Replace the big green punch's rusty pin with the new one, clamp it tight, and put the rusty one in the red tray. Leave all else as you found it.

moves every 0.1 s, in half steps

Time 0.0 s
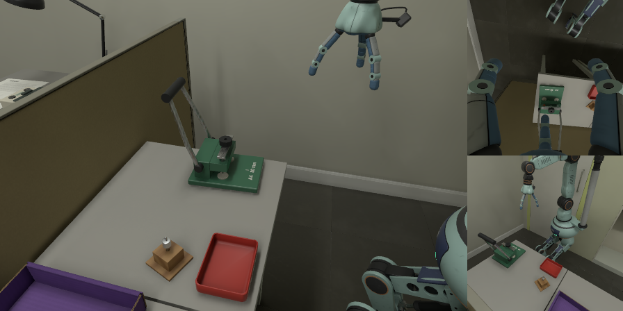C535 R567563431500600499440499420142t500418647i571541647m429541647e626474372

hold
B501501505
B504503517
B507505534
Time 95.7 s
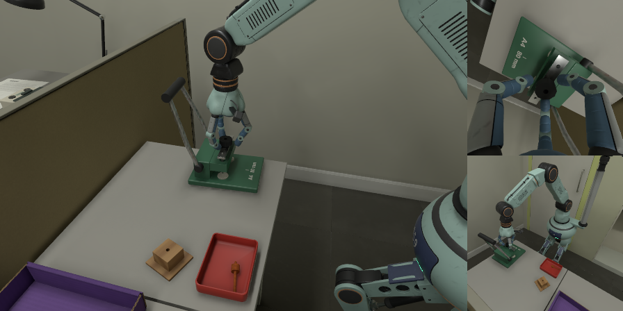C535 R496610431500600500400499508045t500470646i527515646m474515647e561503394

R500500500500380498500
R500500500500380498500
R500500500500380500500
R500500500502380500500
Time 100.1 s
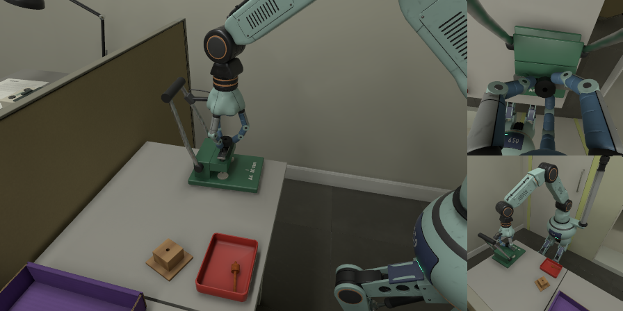C535 R496609431500600500557500582035t500474646i525505646m485519645e561503394

R506460499t500482500i515516500m478505501
R514446498t500487500i510513500m483502501
R523440494t500496500i504507500m491499500
R537438492
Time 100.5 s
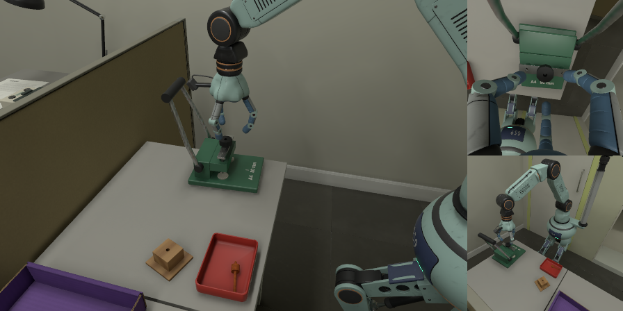C535 R498599430499600501557500582069t500457646i538520646m465522646e567497392

R549438490
R561440490
R569444489
R569452487
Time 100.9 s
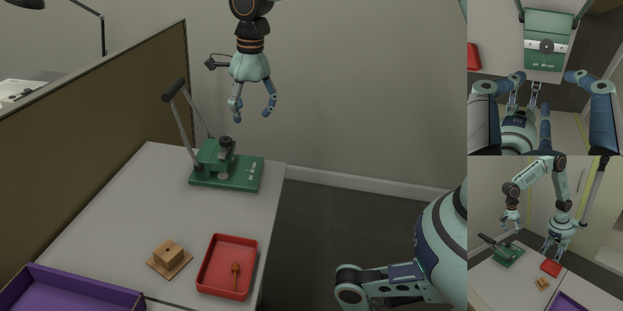C535 R511586428499600501557500582070t500457646i538521646m463522646e579487386

R563462488
R549474492
R534484495
R517492495
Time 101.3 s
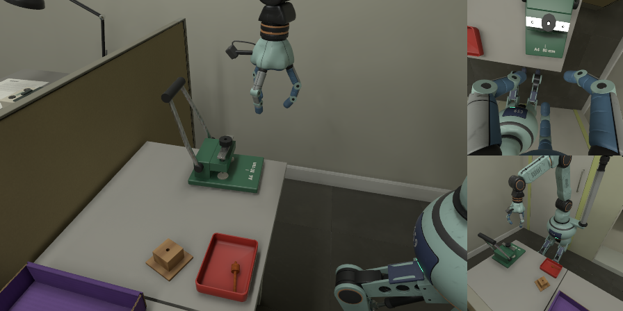C535 R522579426499600501557500582070t500457646i538521646m463522646e589481381

hold
hold
hold
hold
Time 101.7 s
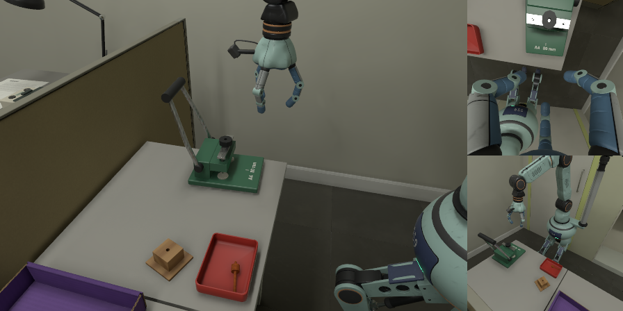C535 R523579425500600500557500582070t500457646i538521646m463522646e589481381

hold
R498502500
hold
hold
hold
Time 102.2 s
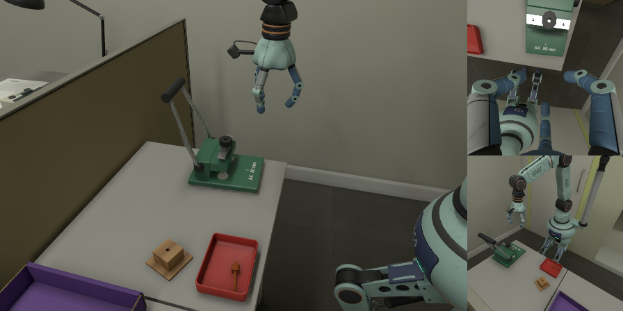C535 R522579425500600500557500582070t500457646i538521646m463522646e589481381

hold
hold
hold
hold
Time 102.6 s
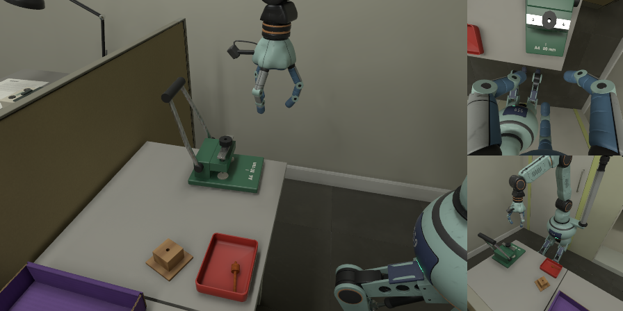C535 R522579425500600500557500582070t500457646i538521646m463522646e589481381

hold
hold
hold
hold
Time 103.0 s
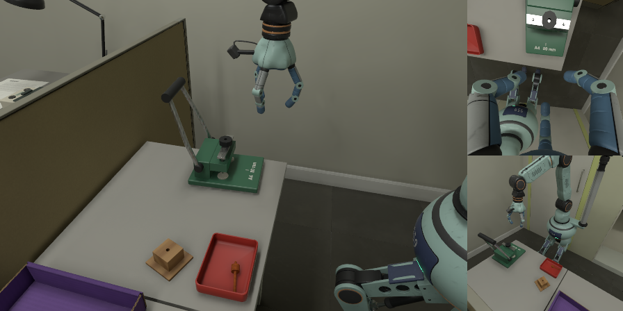C535 R522579425500600500557500582070t500457646i538521646m463522646e589481381

done
